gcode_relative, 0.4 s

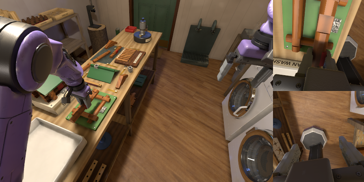R 480 -301 1208, 0 0 -100, -22 -97 0, 94. L 495 305 977, -1 1 -100, -26 -96 0, 28. Base. Camera 130 8 1488, 68 7 -73, 10 -100 0

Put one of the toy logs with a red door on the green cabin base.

T2 G91 G1 X36.3 Y-22.8 Z-10.5 A-0.2 B-0.2 C-0.4 S18.8
